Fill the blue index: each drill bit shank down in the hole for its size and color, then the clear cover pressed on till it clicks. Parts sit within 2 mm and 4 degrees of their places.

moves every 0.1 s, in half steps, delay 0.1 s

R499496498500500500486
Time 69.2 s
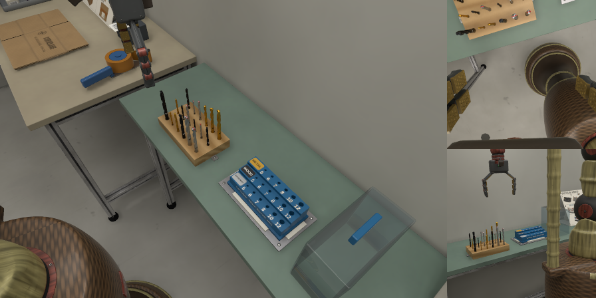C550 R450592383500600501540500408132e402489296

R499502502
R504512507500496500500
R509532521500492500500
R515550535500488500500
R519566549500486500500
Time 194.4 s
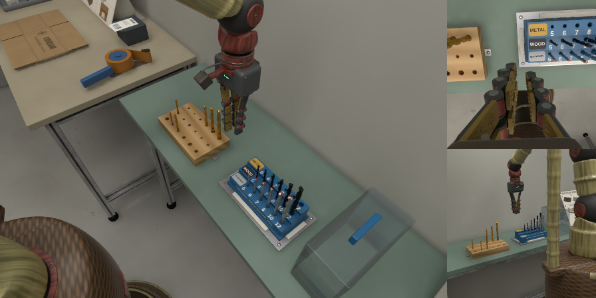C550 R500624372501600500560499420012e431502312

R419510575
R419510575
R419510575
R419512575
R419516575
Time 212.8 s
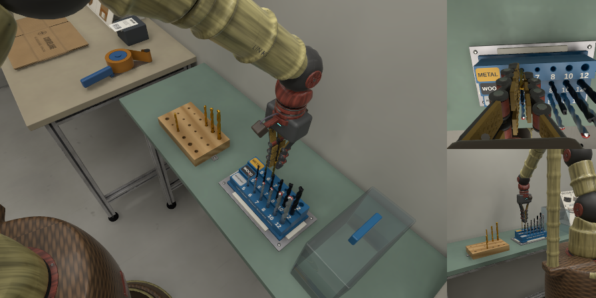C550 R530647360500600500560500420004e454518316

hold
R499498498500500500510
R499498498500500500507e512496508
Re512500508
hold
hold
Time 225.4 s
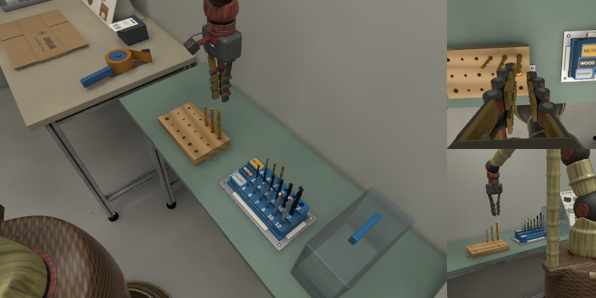C550 R492625404501600500560499420014e433509330

R452554553
R468570531
R486576513502500501500
R496570499
R499552496
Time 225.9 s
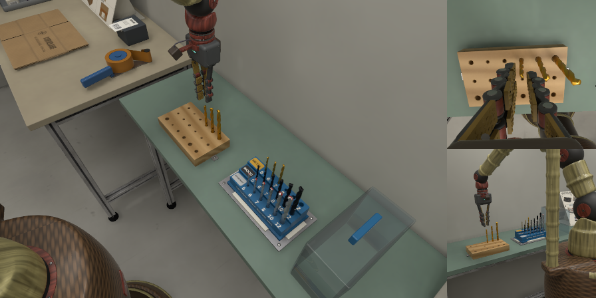C550 R482640417500600500560499420014e432517340

R499532496
hold
R497500495
R499496496
hold
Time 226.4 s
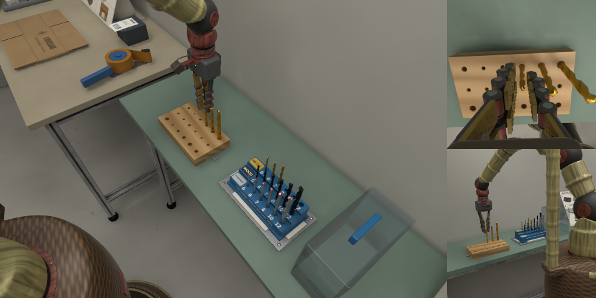C550 R482648416500600500560500420014e433520343

hold
hold
hold
hold
R499496498500500500486
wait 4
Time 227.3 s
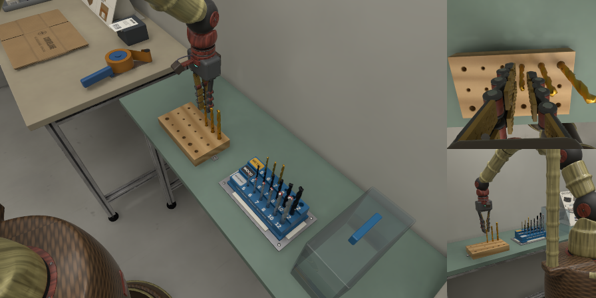C550 R482648416500600500560500420014e434520343

hold
hold
hold
hold
hold
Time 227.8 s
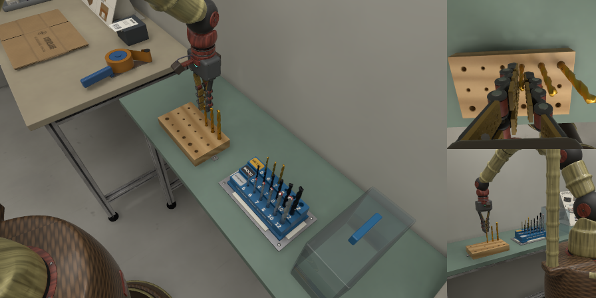C550 R482648416500600500560500420007e434520343

hold
hold
R499482498
R499464498
R499434498
R499410498
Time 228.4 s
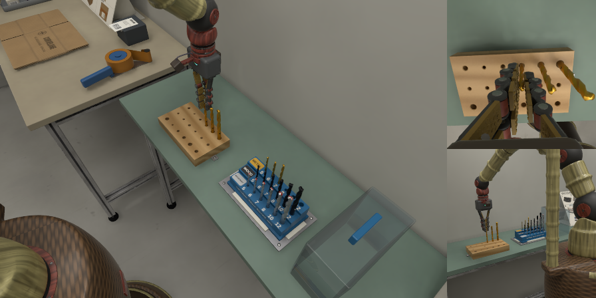C550 R482645416500600500560500420006e433519342

R499392498
R501386496
R508392488
R519400478
R535418456
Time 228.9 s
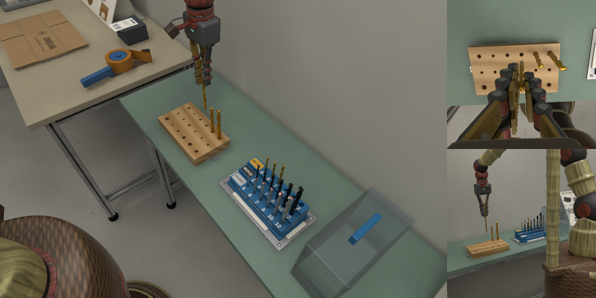C550 R482620416501600501560500420006e428509334

R552432436
R562454420
R568468413
R571482412
R570488414
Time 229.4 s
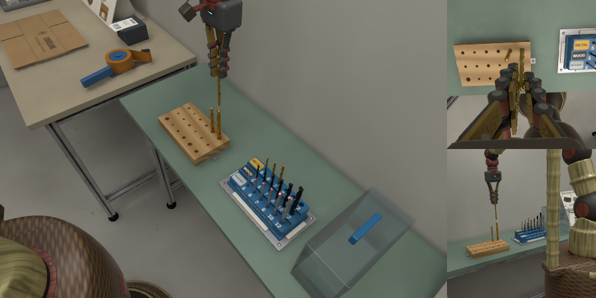C550 R495606400500600501560501420006e430504323

R569492411
R569496411
R571498410
R571500410
R571504412
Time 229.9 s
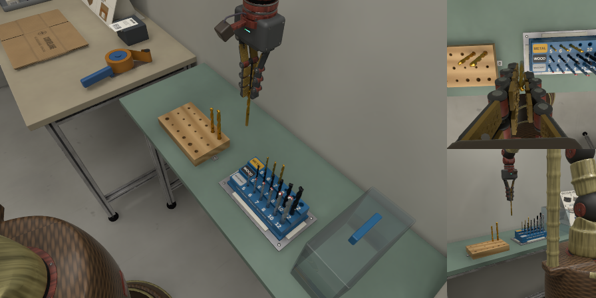C550 R514605378500600500560501420006e436502315

R569508411
R568512413
R568518415501500498500
R558528429
R543538444
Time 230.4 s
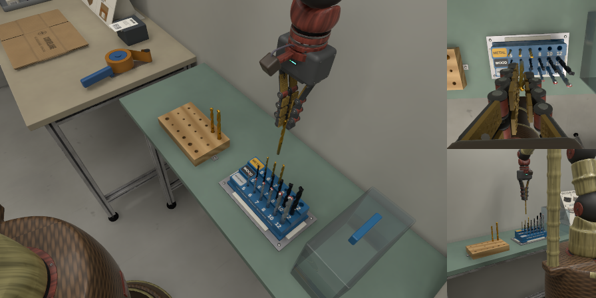C550 R532608356500600501560501420006e444505308

R522550467
R506552485
R499544498
R498526499
R496512499
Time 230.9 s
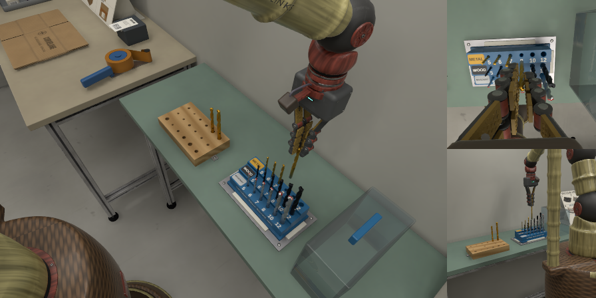C550 R538620349500600500560500420006e450509307

hold
hold
hold
hold
hold
hold
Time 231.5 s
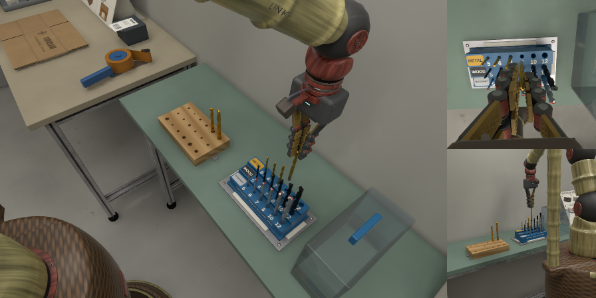C550 R538622349501600500560500420006e451509307

R499510496
R501524496
R499538496
R501538498
R499534498
R497528497
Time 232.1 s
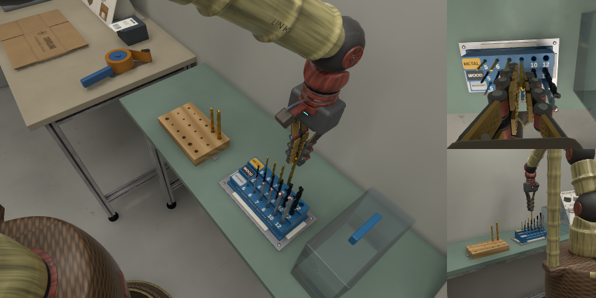C550 R538629349500600500560500420006e453512308

R497526495
R497524495
R499526498
R499528498
R499522498
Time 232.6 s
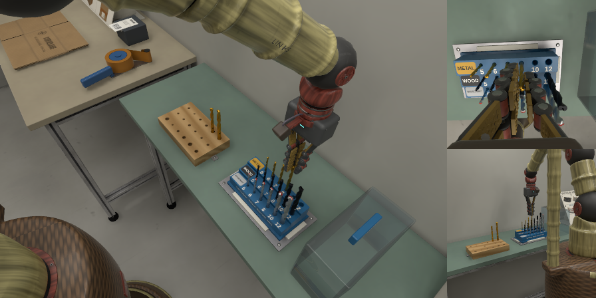C550 R538637349500600500560500420006e455514309

R499514498
hold
hold
hold
hold
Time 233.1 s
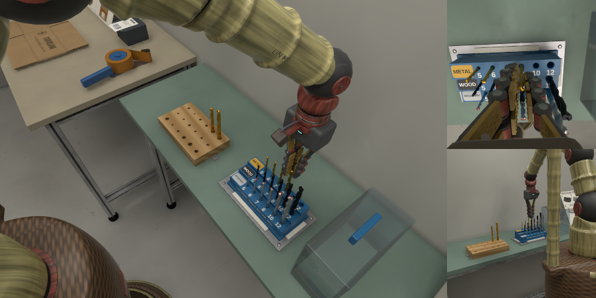C550 R538641349501600500560500420006e457516310

R499498498500500500510
R499498498500500500509
hold
hold
hold
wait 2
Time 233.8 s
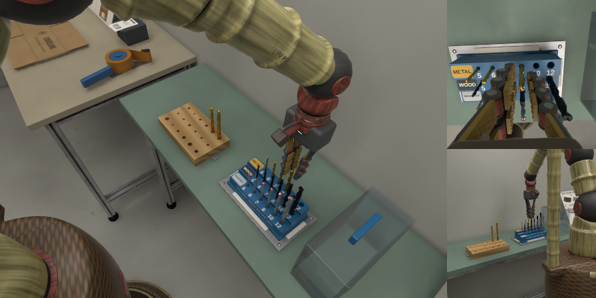C550 R538641349500600500560500420015e457516310

hold
hold
hold
R499482498
R499468498
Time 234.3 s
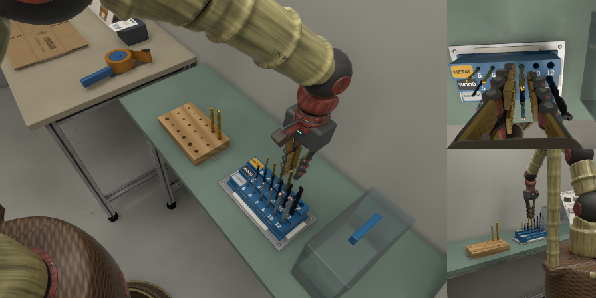C550 R538641349500600500560500420015e457516310

R498448499
R493438504
R476436526
R455448550
R437462569
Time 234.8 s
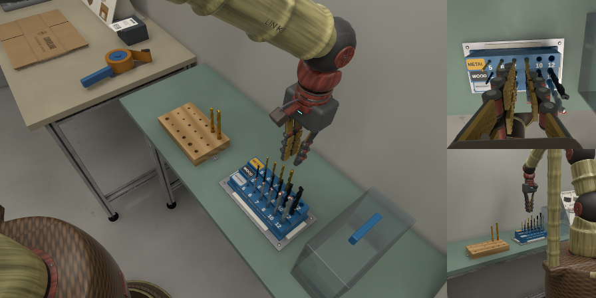C550 R535628353501600500560500420015e452511309

R430470578
R427478583
R427484583
R427488581
R427490581
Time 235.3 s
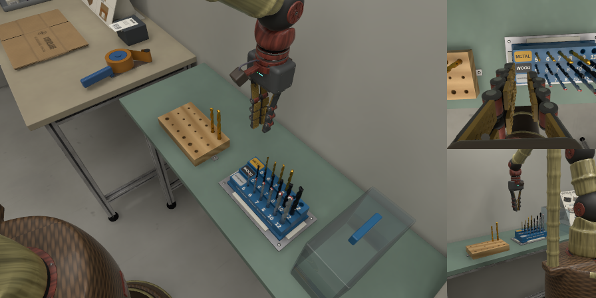C550 R517623374501600500560499420015e442507316

R425492583
R424494584
R427498583
R427504581
R431516576
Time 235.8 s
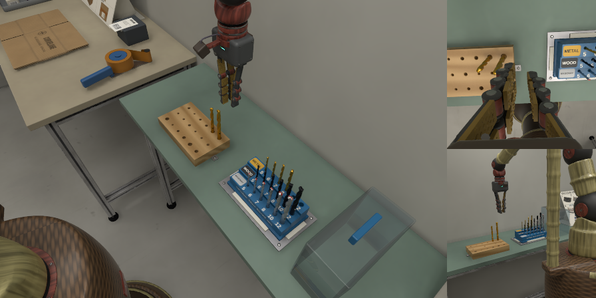C550 R498622396501600500560499420015e434507324

R439530568
R458550546
R476564524
R490572506
R496566499
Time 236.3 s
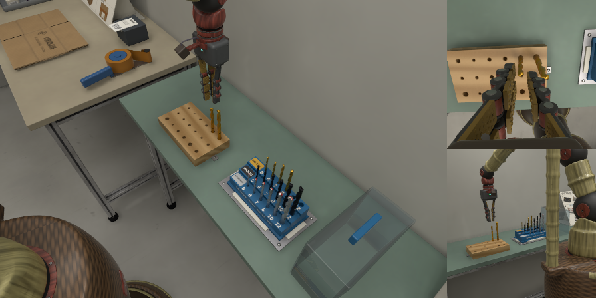C550 R487634409501600500560500420015e432512334

R497550495
R497530495
R499510498
R499502498500500500500
hold
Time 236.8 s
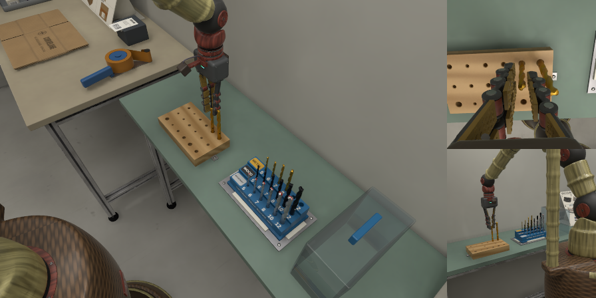C550 R487644409500600500560500420015e435517337

Re507500510
hold
hold
hold
R499494498500500500485
hold
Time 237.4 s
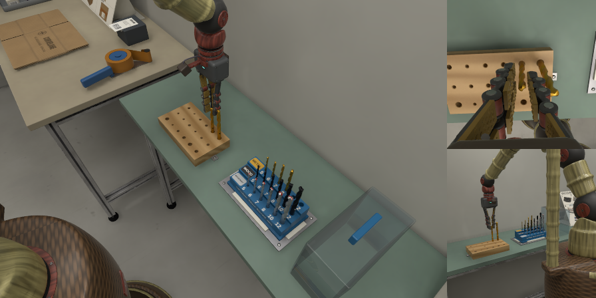C550 R487644409500600500560500420015e435516338

R499496498
hold
hold
hold
hold
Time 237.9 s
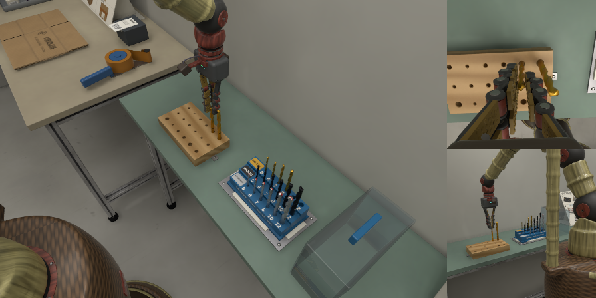C550 R487644409500600500560500420009e435516338

hold
hold
hold
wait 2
R499482498
R499464498
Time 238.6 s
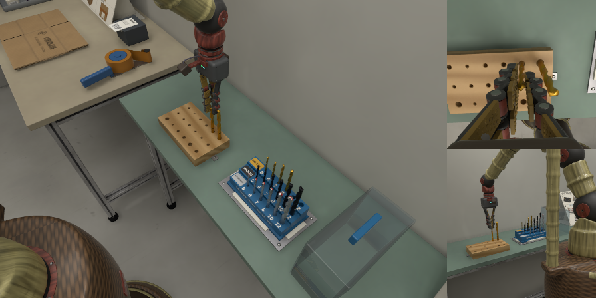C550 R487644409500600500560500420008e435516338

R501434498
R499410496
R499392498
R499386498
R503386497
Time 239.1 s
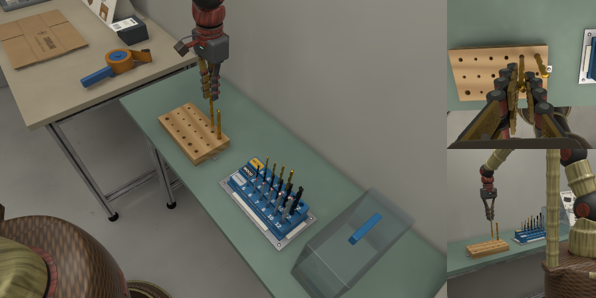C550 R487627409500600500560500420008e431510333

R509390490
R520406472
R536424454
R555448432
R565466419
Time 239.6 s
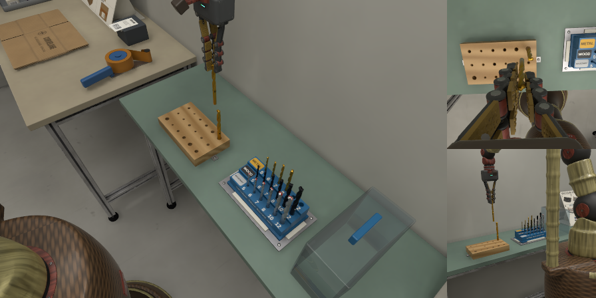C550 R491603404500600500560500420008e428503325

R571480412
R571484412
R569488411
R569488411
R571488412
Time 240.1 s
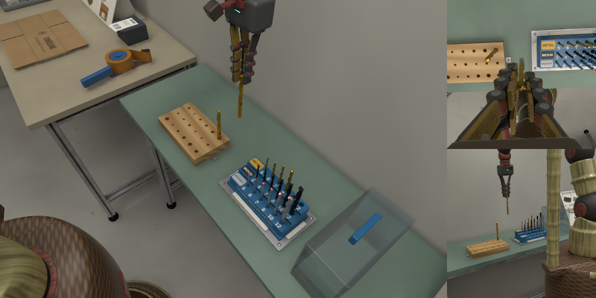C550 R509598383500600500560501420008e433501315

R571488412
R571492412
R571496412
R569506411
R566520413501500498500
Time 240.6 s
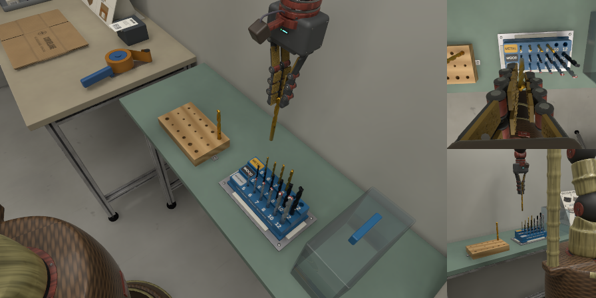C550 R527596362500600500560500420008e440501308

R559538423
R550554435
R532566459
R515564477
R502548492
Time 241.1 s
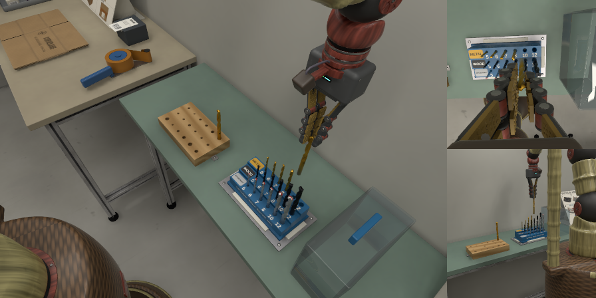C550 R541607344500600501560501420008e449506304

R497528497
R496510499
hold
hold
hold
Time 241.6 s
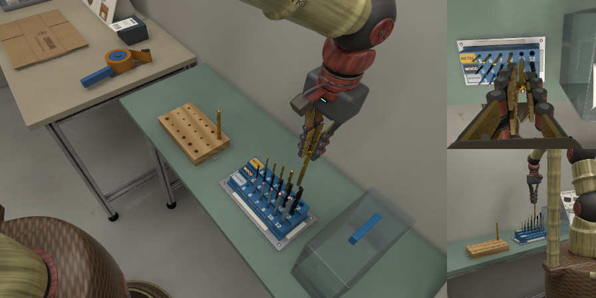C550 R542615343501600500560500420008e451508304

hold
hold
R499496498
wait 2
R499512498
R499530498
R497548495
R499550496
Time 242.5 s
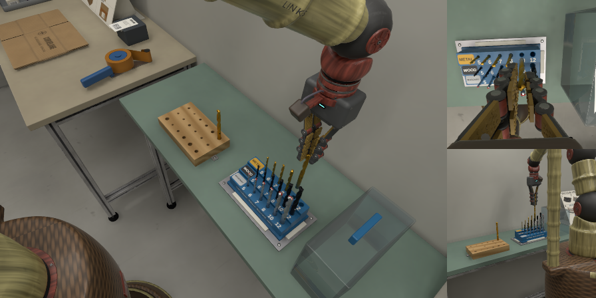C550 R542620344501600500560500420008e452509305

R499544498
R499536498
R499530498
R497526497
R499524498
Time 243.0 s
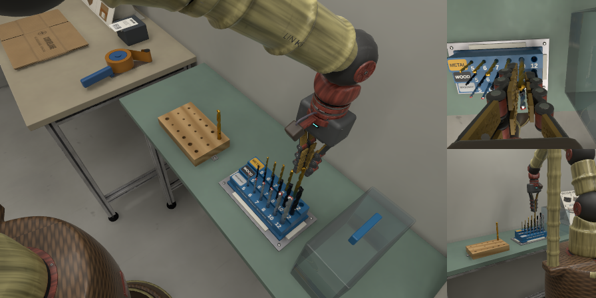C550 R542631343500600500560500420008e455512306

R499526498
R499522498
R499514498
R499504498
hold
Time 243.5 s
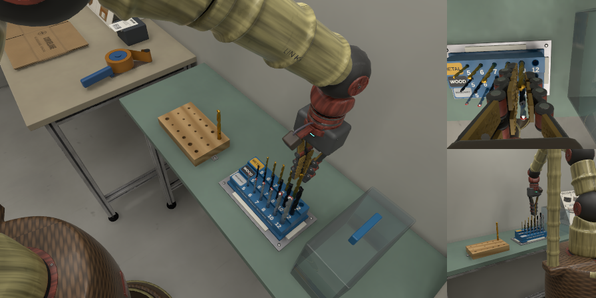C550 R542637344501600500560500420008e457515307

hold
R499500498500500500510
R499500498500500500508
hold
hold
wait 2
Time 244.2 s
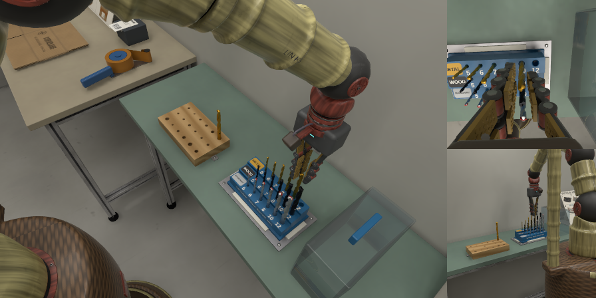C550 R542637344500600500560500420017e458515307

hold
hold
hold
R499482498
R499464498
R498444499
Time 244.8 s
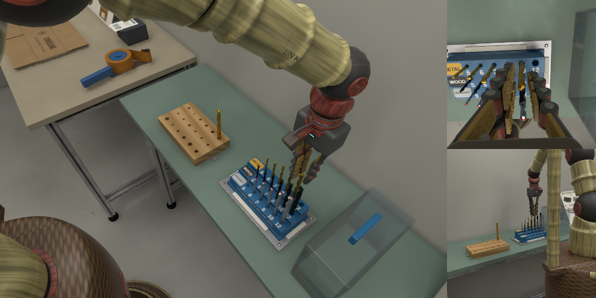C550 R542636344500600500560500420017e457515307

R490436506500500500503
R474436526
R455448550
R438464572
R428476584
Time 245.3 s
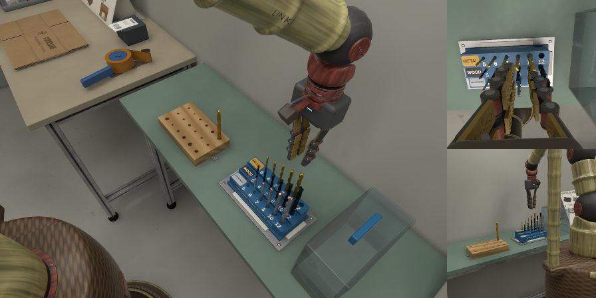C550 R537623349501600500560500420020e450509307

R424488586
R424494584
R423498582
R424496584
R424500584
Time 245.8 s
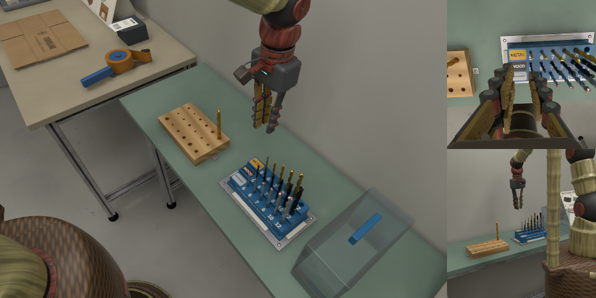C550 R519620371501600500560499420020e441506315

R426504585
R426514585
R427522581
R436536571
R449548556
